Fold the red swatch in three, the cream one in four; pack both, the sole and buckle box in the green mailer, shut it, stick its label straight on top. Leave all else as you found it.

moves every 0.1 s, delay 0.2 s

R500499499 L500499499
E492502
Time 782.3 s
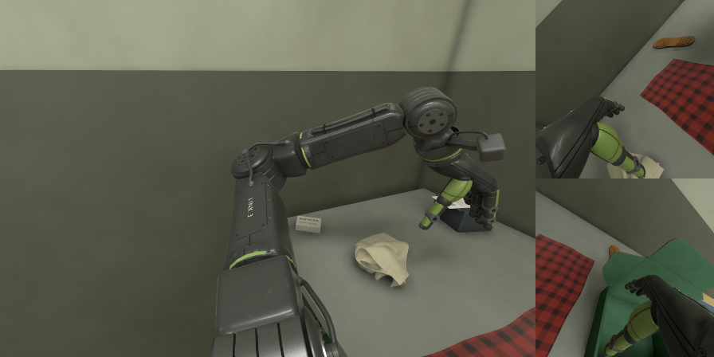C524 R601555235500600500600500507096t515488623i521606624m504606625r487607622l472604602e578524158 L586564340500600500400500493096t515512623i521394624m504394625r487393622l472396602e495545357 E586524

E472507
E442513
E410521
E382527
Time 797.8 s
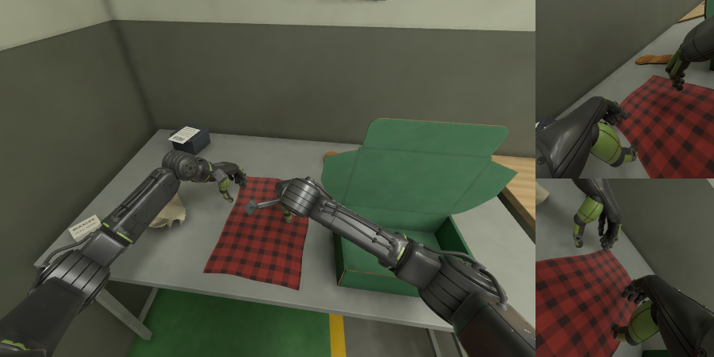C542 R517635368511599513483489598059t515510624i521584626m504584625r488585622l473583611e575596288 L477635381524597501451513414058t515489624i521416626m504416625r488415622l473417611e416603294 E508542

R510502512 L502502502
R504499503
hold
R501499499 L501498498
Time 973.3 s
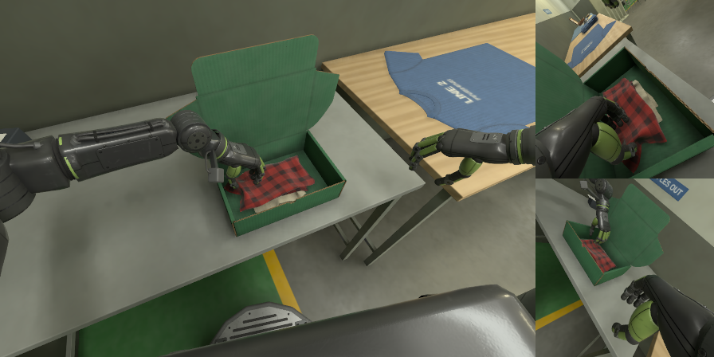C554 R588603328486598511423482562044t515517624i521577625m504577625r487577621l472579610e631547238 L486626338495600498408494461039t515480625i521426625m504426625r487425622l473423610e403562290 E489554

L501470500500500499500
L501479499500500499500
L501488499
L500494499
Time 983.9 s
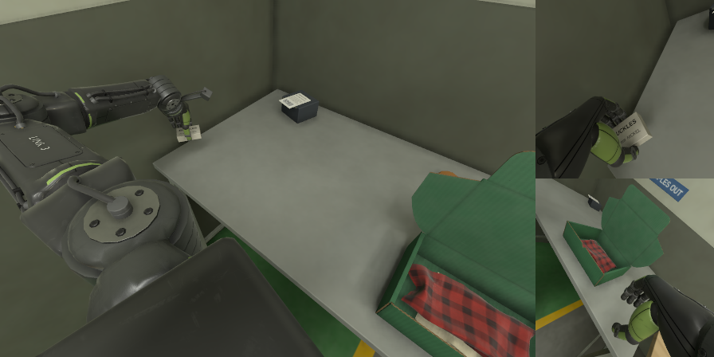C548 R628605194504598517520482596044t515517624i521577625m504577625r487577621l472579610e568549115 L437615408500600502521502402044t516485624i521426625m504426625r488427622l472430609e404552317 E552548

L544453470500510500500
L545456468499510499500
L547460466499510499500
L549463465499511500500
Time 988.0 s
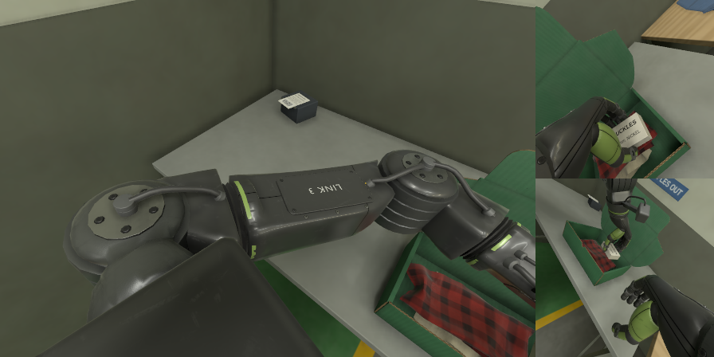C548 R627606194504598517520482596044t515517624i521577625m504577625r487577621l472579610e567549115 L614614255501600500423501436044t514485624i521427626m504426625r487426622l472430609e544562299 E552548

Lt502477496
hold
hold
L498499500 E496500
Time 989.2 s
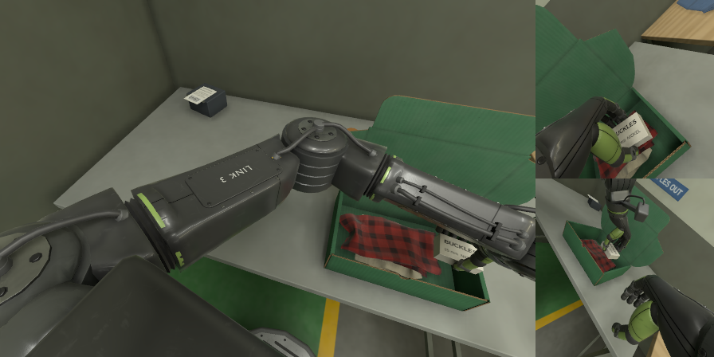C551 R626605266494598517467482593044t515517624i521577625m504577625r487577621l472579610e616548167 L583613310501600501468501405044t515486624i521427626m504426625r487427622l472430609e501561313 E521551

E406509
E441505
hold
Lt500477495r501503500
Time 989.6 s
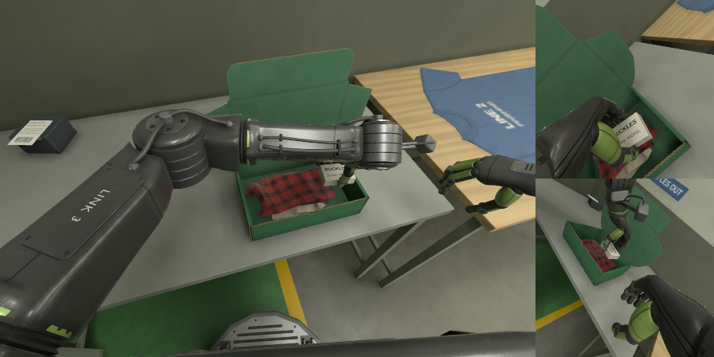C553 R592604323487598512426482565044t515517624i521577625m504577625r487577621l472579610e631547232 L532612341500600501518501402044t515486624i521427626m504426625r487427622l472430609e460560303 E492553

hold
hold
hold
hold
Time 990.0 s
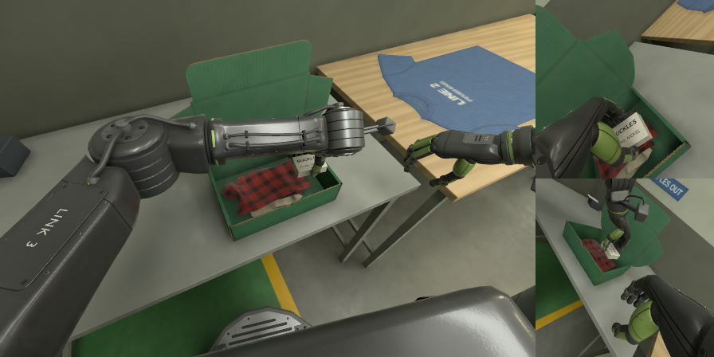C554 R586604329486598511422482560044t515517624i521577625m504577625r487577621l472579610e631547241 L525612343500600501525501403044t515485624i521427626m504426625r488426622l472430609e455559300 E488553

L500506499
L500515499e503516497
L499527499500501500500e504524496
L499536499e504531493
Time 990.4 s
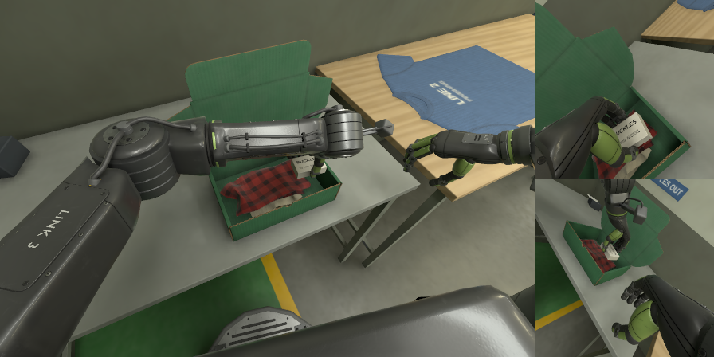C554 R586604329486598511422482560044t515517624i521577625m504577625r487577621l472579610e631547241 L525617343500600501524501403044t515485624i521427626m505426625r488426622l472430609e456563300 E488553

L499539499e506536490
L499537498e506536488
L499529498e506526490
L499520499
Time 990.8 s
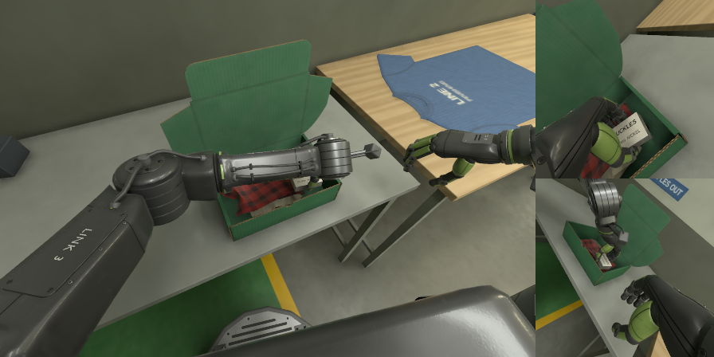C554 R586604329486598511422482560044t515517624i521577625m504577625r487577621l472579610e631547241 L525632343500600501524501403044t515485624i521427626m505426625r488426622l472430609e457577296 E488553

L499513499
L499508499e504508496
Le503508496
L499501498500500500500
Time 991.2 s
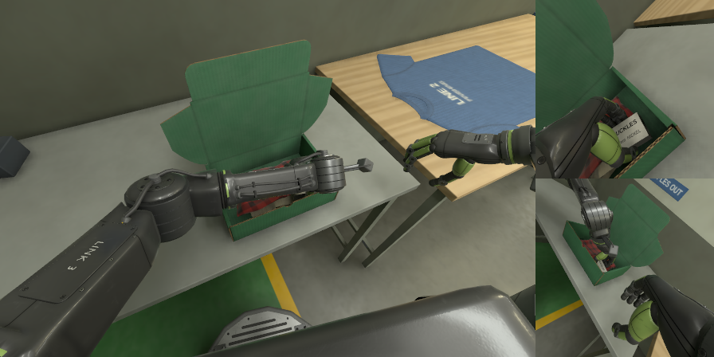C554 R586604329486598511422482560044t515517624i521577625m504577625r487577621l472579610e631547241 L525639343500600501524501403044t515485624i521426626m505426625r488426622l472430609e458582294 E488553

hold
hold
L498500500t500483498i500509498m500505499r500503499
L498500502t500494500i500503500m500502500r500501500
Lt500501500i500499500m500499500r500499500l500499500
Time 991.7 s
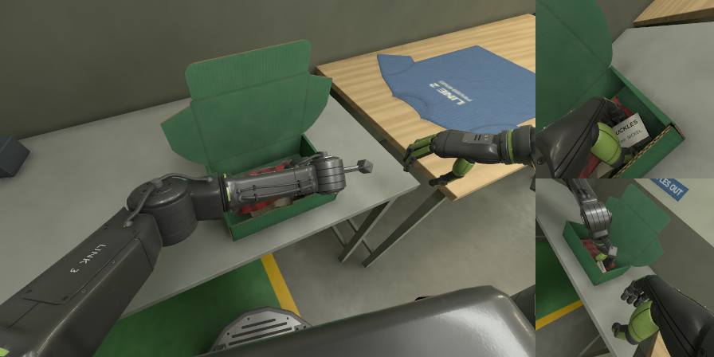C554 R586604329486598511422482560044t515517624i521577625m504577625r487577621l472579610e631547241 L525639343500600501524501403044t515485624i521426626m505426625r488426622l472430609e458583293 E488553

L499498500t500503500i500496500m500497500r500496500l500496500
L499492499t500504500i500495500m500495500r500494500l500494500
L498483499t500506500i500490500m500490500r500490500l500485500
L499471499t500503500i500493500m500493500
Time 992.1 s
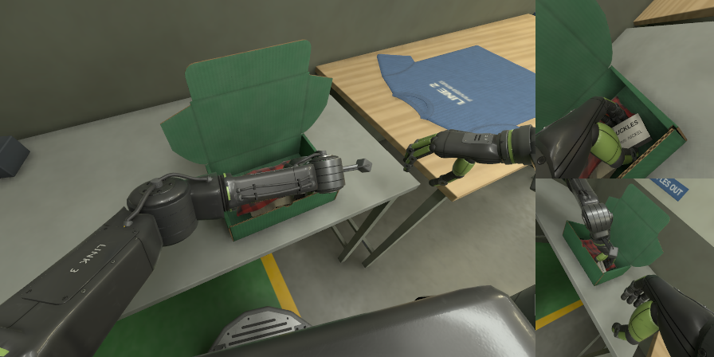C554 R586604329486598511422482560044t515517624i521577625m504577625r487577621l472579610e631547241 L525638344500600501524501403051t515489624i521423626m504423625r488423622l472427609e457583294 E488553

L499461499t500500499e500481508
L500456498t500498500e499478508
L500458498e500475508
L500468498e502473508
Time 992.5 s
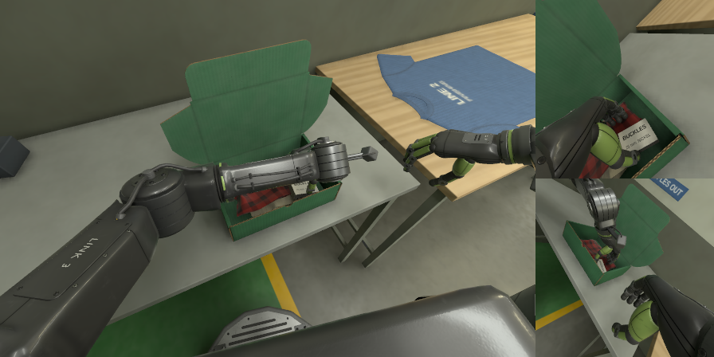C554 R586604329486598511422482560044t515517624i521577625m504577625r487577621l472579610e631547241 L525626344500600501524501403060t515492624i521416626m504417625r488415622l472414609e456576297 E488553

L499479499
L499489499
L499496499
hold
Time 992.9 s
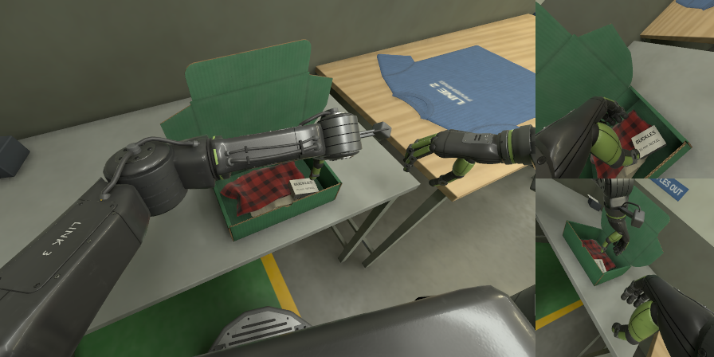C554 R586604329486598511422482560044t515517624i521577625m504577625r487577621l472579610e631547241 L525613344500600501524501403059t515491624i521416626m504417625r488415622l472414609e455568299 E488553

hold
B501500496
B504499486
B508499471
B512498457
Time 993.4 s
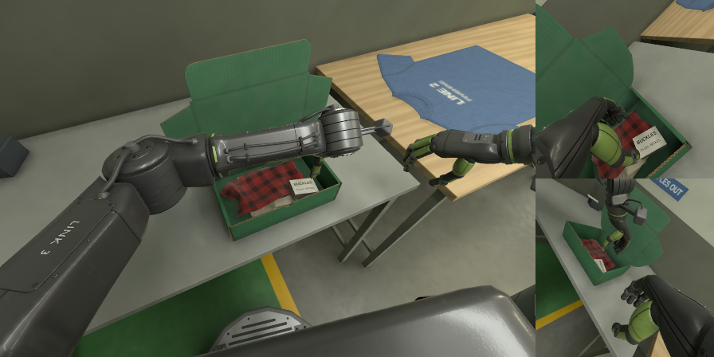C554 R586603329486598511422482560044t515517624i521577625m504577625r487577621l472579610e631547240 L525613344500600501524501403059t515491624i521416626m504417625r488415622l472414609e456568300 E488553

B515498445
B517497437
B518497432
B519497431
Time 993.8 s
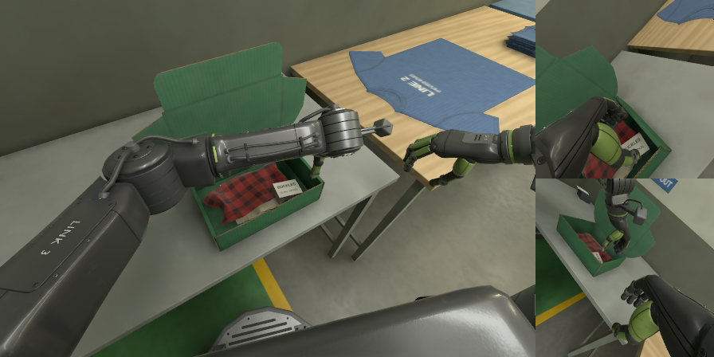C554 R586604329486598511422482560044t515517624i521577625m504577625r487577621l472579610e631547241 L525613344500600501524501403059t515491624i521416626m504417625r488415622l472414609e456568299 E488553

B519497432
B517497438
B514497447
B511498459
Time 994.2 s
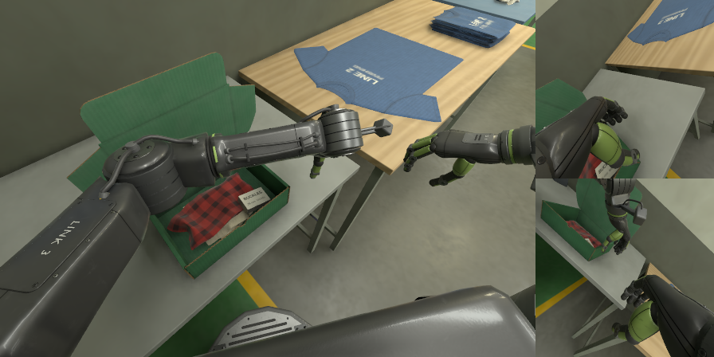C554 R586604329486598511422482560044t515517624i521577625m504577625r487577621l472579610e631547240 L525614344500600501524501403059t515491624i521416626m504417625r488415622l472414609e456568299 E488553

B507499472
B503500487
hold
hold
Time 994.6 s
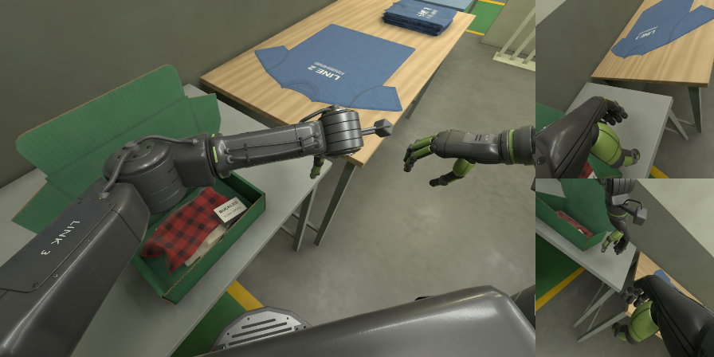C554 R586604329486598511422482560044t515517624i521577625m504577625r487577621l472579610e630547240 L525613343500600501524501403059t515491624i521416626m504417625r488415622l472414609e455568298 E488553

hold
hold
L500499499
hold
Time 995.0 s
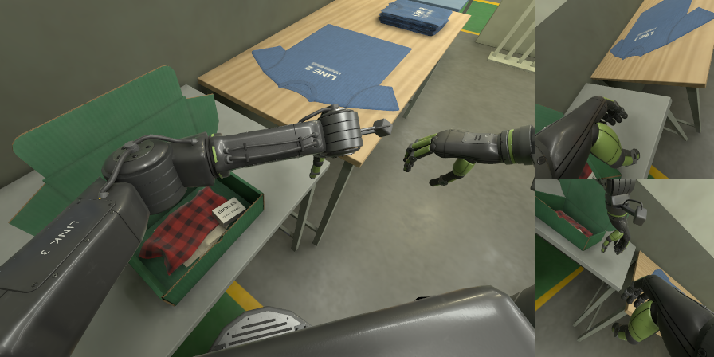C554 R586603329486598511422482560044t515517624i521577625m504577625r487577621l472579610e631547241 L525613344500600501524501403059t515491624i521416626m504417625r488415622l472414609e456568299 E488553

hold
hold
hold
E506500
E526497
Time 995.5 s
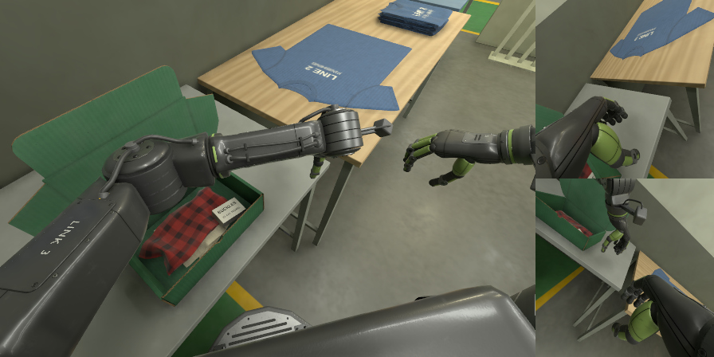C554 R586604329486598511422482560044t515517624i521577625m504577625r487577621l472579610e631547241 L525613344500600501524501403059t515491624i521416626m504417625r488415622l472414609e456568299 E488553

E558493
E589489
E609487
E611487
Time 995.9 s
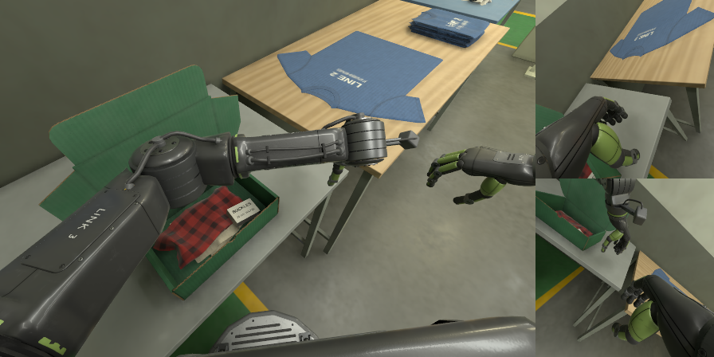C552 R609604303489598514441482578044t515517624i521577625m504577625r487577621l472579610e629548206 L554614333500600501498501400059t515491624i521416626m504417625r488415622l472414609e475569308 E503552

E595489
E563493
hold
hold
